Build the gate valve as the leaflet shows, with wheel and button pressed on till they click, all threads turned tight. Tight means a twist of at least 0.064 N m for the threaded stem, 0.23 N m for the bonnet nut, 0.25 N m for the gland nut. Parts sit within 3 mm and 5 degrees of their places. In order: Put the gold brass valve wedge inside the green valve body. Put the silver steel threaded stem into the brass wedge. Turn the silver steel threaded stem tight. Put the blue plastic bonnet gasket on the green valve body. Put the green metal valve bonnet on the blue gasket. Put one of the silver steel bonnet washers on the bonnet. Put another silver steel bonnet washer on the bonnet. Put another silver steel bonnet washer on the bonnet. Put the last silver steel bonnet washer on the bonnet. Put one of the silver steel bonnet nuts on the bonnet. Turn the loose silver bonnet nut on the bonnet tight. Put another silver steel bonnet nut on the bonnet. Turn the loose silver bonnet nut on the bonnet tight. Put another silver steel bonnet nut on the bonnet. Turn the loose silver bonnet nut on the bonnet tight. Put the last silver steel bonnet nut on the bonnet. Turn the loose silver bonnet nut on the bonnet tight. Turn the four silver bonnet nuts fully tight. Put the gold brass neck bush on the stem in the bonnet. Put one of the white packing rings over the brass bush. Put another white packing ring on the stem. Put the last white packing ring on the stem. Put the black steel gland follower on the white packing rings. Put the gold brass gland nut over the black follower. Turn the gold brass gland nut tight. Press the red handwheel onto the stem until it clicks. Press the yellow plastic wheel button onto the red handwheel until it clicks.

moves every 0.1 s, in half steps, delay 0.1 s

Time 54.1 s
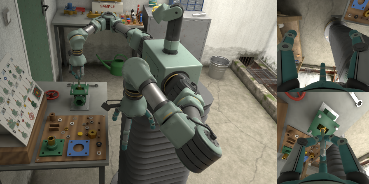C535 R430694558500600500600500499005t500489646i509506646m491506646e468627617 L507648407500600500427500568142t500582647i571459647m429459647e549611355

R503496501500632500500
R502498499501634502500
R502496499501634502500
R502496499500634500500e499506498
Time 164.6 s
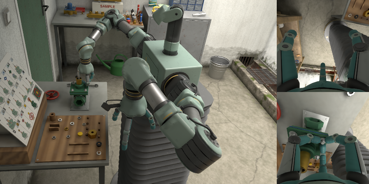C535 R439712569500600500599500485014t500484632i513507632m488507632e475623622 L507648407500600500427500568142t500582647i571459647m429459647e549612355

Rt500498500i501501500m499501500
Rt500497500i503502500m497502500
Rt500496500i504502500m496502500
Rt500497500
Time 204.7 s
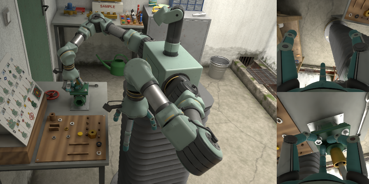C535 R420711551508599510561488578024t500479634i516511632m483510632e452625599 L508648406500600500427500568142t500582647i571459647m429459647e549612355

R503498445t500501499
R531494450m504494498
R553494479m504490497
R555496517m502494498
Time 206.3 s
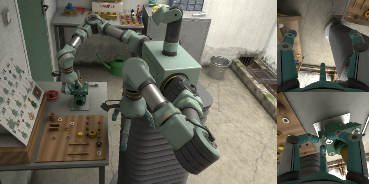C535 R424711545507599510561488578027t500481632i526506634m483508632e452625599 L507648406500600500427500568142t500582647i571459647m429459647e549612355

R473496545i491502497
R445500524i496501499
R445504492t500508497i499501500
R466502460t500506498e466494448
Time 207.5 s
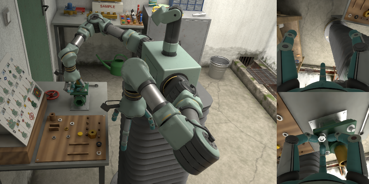C535 R426711549507599509561488579027t500474635i518509633m484509632e453625601 L508648406500600500427500568142t500582647i571459647m429459647e549612355

R477502488t500508496i497499498m503498498
Rt500508496i495495497m507496496
R496498498t500501500i502500501m499501501
Rt500499501
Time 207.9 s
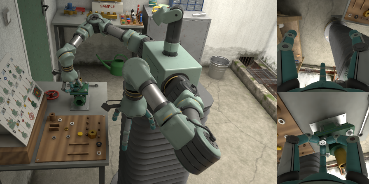C535 R422711548508599510561487578017t500483631i513508630m486508631e451625598 L507648407500600500427500568142t500582647i571459647m429459647e549612355

Rt500497502m497502502
Rm498501501
Rt500499500m499500500
hold
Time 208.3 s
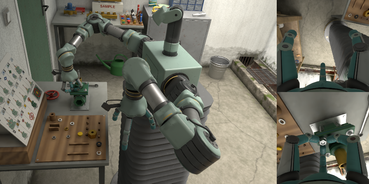C535 R422711548508599510561488578023t500480633i517510632m483510633e451625598 L508648407500600500427500568142t500582647i571459647m429459647e549612355

hold
hold
R499498498e493494492
R482498492
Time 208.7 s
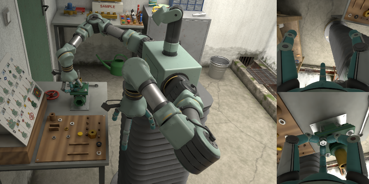C535 R422711548508599510561488578024t500480632i517510632m483510633e451625598 L507648407500600500427500568142t500582647i571459647m429459647e549612355

R466498485
R488502475
R523500471m503499499
R551498489m504499498
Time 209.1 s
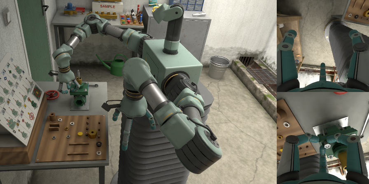C535 R419711545508599510562487578025t500480632i517510632m481510633e448624594 L508648406500600500427500568142t500582647i571459647m429459647e549611355

R557496520m502500499
R540498551i497502500m501500500
R516500565i492507499
R479498549i489506498
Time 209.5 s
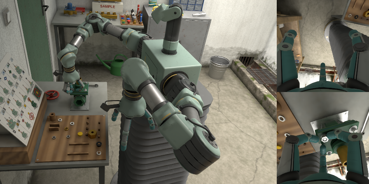C535 R426711548508599510561488578026t500480632i522507634m483510632e451624598 L507648406500600500427500568142t500582647i571459647m429459647e549611355

R446500526t500504499i496502499
R444504495t500509497i499501500
R462502462500502500500t500507497
R499498445t500501499i501499500
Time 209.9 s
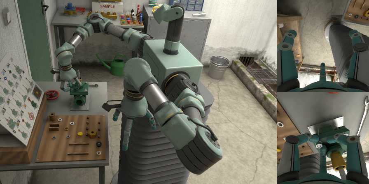C535 R419712550509599510562487578026t500482632i516510632m482518634e450625597 L507648407500600500427500569142t500582647i571459647m429459647e549611355

R531496448t500499500m502493498
R550496474m502488497
R557498511m502492498
R540498546m500497500
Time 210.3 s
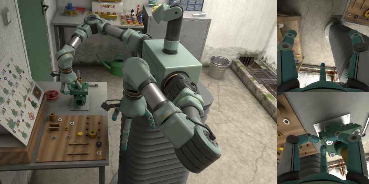C535 R422711544507599510561488578026t500481632i524507634m484511632e449625595 L507648406500600500427500568142t500582647i571459647m429459647e549611355

R517500562i491503499m499500501
R479496549i489503498e510496513
R449498527i496501499e487496482
R444504495t500508497i499501500e472496458
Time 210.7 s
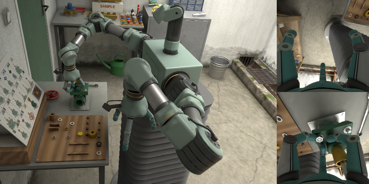C535 R424711550507599509561488578026t500474635i517509633m483510633e453624601 L508648406500600500427500568142t500582647i571459647m429459647e549611355

R462502462t500506498
R499500445t500501499m501498499
R531496448t500499500m502491498
R551496476i501500500m502486497
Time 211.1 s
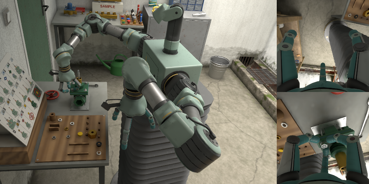C535 R420711545508599509562488578025t500481632i516509633m481514634e449624594 L507648407500600500427500569142t500582647i571459647m429459647e549611355

R558496513
R540498546m501499500
R517500562i492504498
R480498550i489504498m500502501
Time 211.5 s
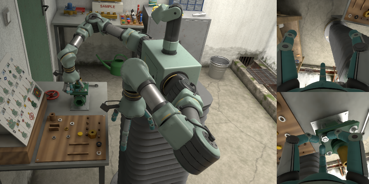C535 R426711548507599509561488578026t500478633i520509633m483509632e452624600 L507648406500600500427500568142t500582647i571459647m429459647e549611355

R449498527i496502499
R446502494t500508497i499501500
R464502461t500506498
R499500445t500501499
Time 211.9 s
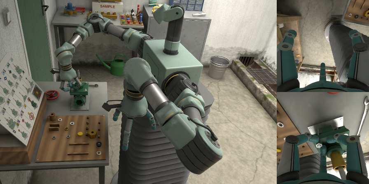C535 R419711549509599510562487578026t500481632i516510632m482518634e450624597 L508648407500600500427500569142t500582647i571459647m429459647e549611355

R531498448t500499500m503493498
R551496476m503488497
R558496513m502493498
R540498546i495501499m500497500
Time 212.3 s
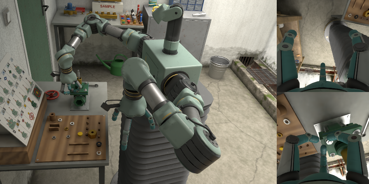C535 R423711544506599510561488578026t500480632i525503633m485510632e450624596 L507648406500600500427500568142t500582647i571459647m429459647e549611355

R518498564m499500501
R483498551i489507498
R451498528i495503499m499501500
R447504491t500508498i499501500
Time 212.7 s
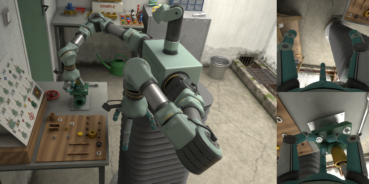C535 R422711551507599510561488578025t500476634i516509632m484510633e453624600 L508648406500600500427500568142t500582647i571459647m429459647e549611355

R463502459t500507498
R501500444t500502499
R531496448m502493499e484492472
R551496476t500498500m503489497e502496503
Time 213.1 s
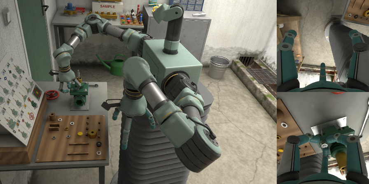C535 R419712546508599510562487578026t500482632i516510633m481517634e449625595 L507648407500600500427500569142t500582647i571459647m429459647e549611355

R554496511m502494498e517496527
R528498530i495501499m500498500
R497500531i491506498
R488498523i488509498
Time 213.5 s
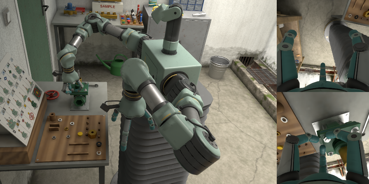C535 R424711546507599510561488578026t500480632i525503633m483509632e450624597 L507648406500600500427500568142t500582647i571459647m429459647e549611355

Ri491505498
R497498502i497502499
Ri501500501
hold
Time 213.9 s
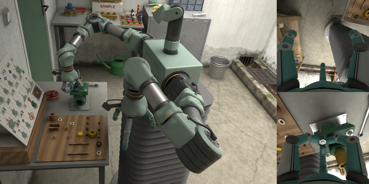C535 R422711548508599510562488578022t500480632i514511632m483509633e451624598 L508648407500600500427500568142t500582647i571459647m429459647e549611355

R497498499i502499501
R483498494
R469498485
R490498474
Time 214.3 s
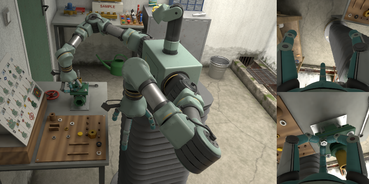C535 R420712547508599510562488578025t500480632i516510633m480511634e449624595 L508648407500600500427500568142t500582647i571459647m429459647e549611355

R522498469m503499498
R550498490m504499498
R557498520m501500499
R540498551i498503500
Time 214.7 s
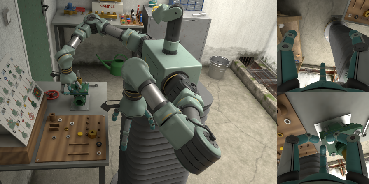C535 R423711543506599509561489578024t500480632i522501632m483510632e450624596 L507648406500600500427500568142t500582647i571459647m429459647e549611355

R517500566i495509500
R484502557i493516502
R458500528t500502500i494513501
R447504496i499503500
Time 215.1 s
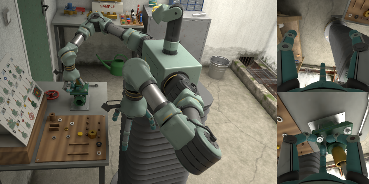C535 R422711551507599510561488578026t500476634i516511632m483510632e453624600 L508648406500600500427500568142t500582647i571459647m429459647e549611355

R463504463t500506498i501499500
R497502446t500502499
R529500449m501494500
R551500473t500499500m498487500
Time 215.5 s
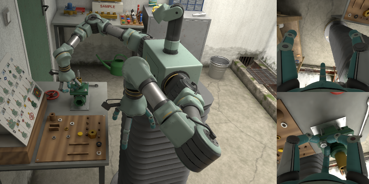C535 R420712545508599509562488578025t500481632i517510632m484517633e449624595 L507648407500600500427500569142t500582647i571459647m429459647e549611355

R556498510m499489499e518496529
R542496545i495501499m499496500e529494543
R520498560i490506499m499499500
R499500535i487510499
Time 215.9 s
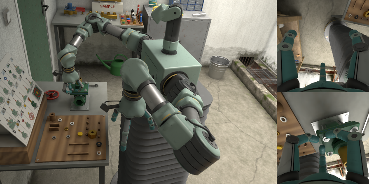C535 R425711547507599510561488578026t500480632i524504633m483508632e451624598 L507648406500600500427500568142t500582647i571459647m429459647e549611355

R477500499i495503499m500502500
R472502491t500506498
R476502495t500505498i501500500
R491500500t500502499
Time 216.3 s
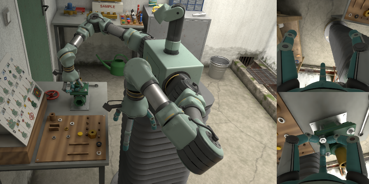C535 R422712548508599510562488578022t500481632i515510632m483510632e451624597 L507648406500600500427500568142t500582647i571459647m429459647e549611355

Rt500499500
hold
Rt500498501
hold
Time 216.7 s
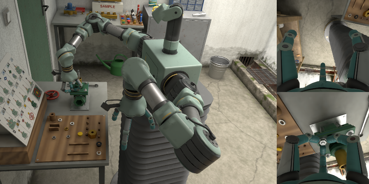C535 R422711548508599510562488578023t500480632i516510632m483510632e451624598 L508648407500600500427500568142t500582647i571459647m429459647e549611355

hold
R503498501
R503498501
hold
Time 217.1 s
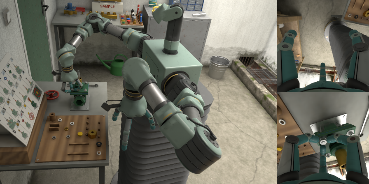C535 R422712548508599510562488578023t500480632i516510632m483510632e451624598 L507648407500600500427500568142t500582647i571459647m429459647e549611355

hold
R483498494
R468498484
R486498471
R521498468
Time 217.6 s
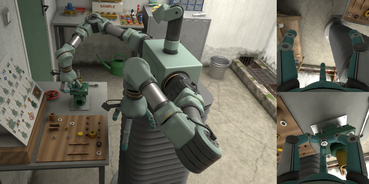C535 R419711546508599510562488578026t500480632i516510632m480512634e449624594 L508648407500600500427500568142t500582647i571459647m429459647e549611355

R550498490m503498499
R557496520m501499500
R542498550i496501499
R518500564i492506499
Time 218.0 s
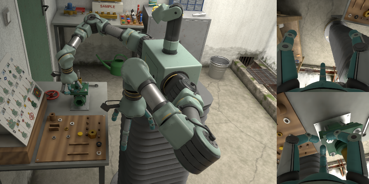C535 R424711544506599509561489578028t500480632i526500632m483510632e451624598 L507648406500600500427500568142t500582647i571459647m429459647e549611355

R487502554i489511500
R450498529t500503499i494506499
R436504500t500507498i498503500
R436504476t500508497
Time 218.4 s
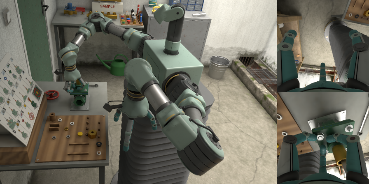C535 R425711549509599510559487579025t500477634i516510632m483510633e452624598 L510648405499600500427499568142t500582647i571459647m429459647e549611355

R485504458t500504499
R526502456t500501500i501499501
R552500482t500499500m505493499e505494504
R559496510m503496499
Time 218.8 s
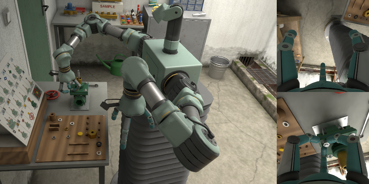C535 R421712544508599510561488578024t500482632i518509633m482511633e449624594 L506648407500600500427500569142t500582647i571459647m429459647e549611355

R532496528m501499500
R500498528t500499500i493505499
R487500521i490509498m499500500
Ri491508498
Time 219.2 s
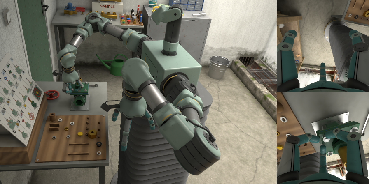C535 R423711547507599510561488578024t500481632i522505633m484510633e451623598 L507648406500600500427500568142t500582647i571459647m429459647e549612355

Ri495504499
Ri499502500
Ri501500501
hold
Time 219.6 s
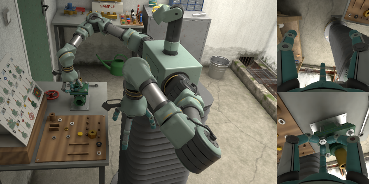C535 R422712548508599510562488578022t500481632i515510632m483510632e451624597 L507648407500600500427500568142t500582647i571459647m429459647e549612355

hold
R481496495
R467498486
R487498473
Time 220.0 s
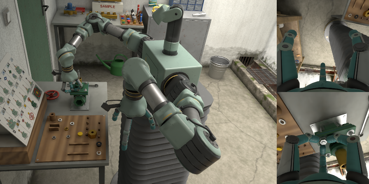C535 R421711547508599510562488578023t500481632i517510633m482510633e449624595 L508648407500600500427500568142t500582647i571459647m429459647e549612355

R522498469
R551498489m503499499
R557498520
R542498550i496501499
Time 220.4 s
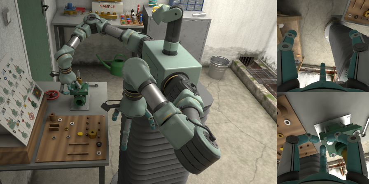C535 R422711543507599510561488578026t500480632i522507634m483510633e449623594 L507648406500600500427500568142t500582647i571459647m429459647e549612355

R516500565i490509499
R484502553i488513500
R450500529
R437504499t500507497
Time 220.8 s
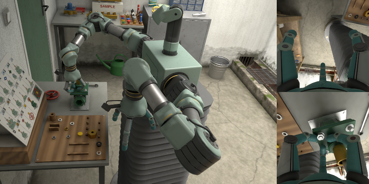C535 R426711549508599509560488579027t500474635i517508633m483510633e453624601 L508648406500600500427500568142t500582647i571459647m429459647e549612355

R439504477t500507497i499501500
R485504458i501499500
R525502458t500501500i502499500
R552500482t500499501m505493499
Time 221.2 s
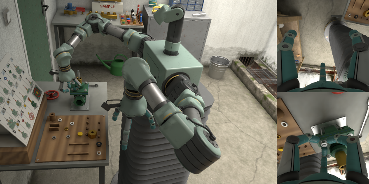C535 R419711547509599510561487578026t500482632i515511632m480518633e449624595 L507648407500600500427500569142t500582647i571459647m429459647e548612355

R559496510m502496499
R531496526i497502500
R498498529i492505499m499499500e505496509
R488500523i490509499
